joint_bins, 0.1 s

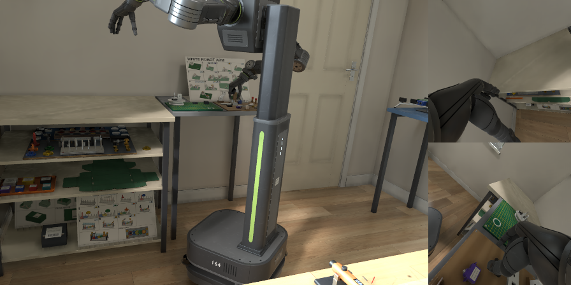R joints -43 35 26 114 77 -59 -65, 266 -364 868, 3 0 -100, 69 73 2, 19, tips 13 18 105, 13 61 106, 5 37 62, -9 33 56, -18 32 50. L joints -60 74 79 131 80 -76 26, 379 402 1196, 0 0 -100, -100 0 0, 81, tips 13 10 103, 18 -89 104, 3 -90 105, -11 -90 102, -24 -88 86. Torso joints 846. Base. Camera -635 1472 1205, 46 -84 -29, -86 -50 6

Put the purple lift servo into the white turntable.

128 126 128 123 131 129 122 60 128 128 128 128 128 128 128 128 128 128 128 128 128 128 128 128 128 128 128 128 128 128 255 128 128 128 128 128 128 128 128 128 128 128 128 128 128 128 128 128 128 128
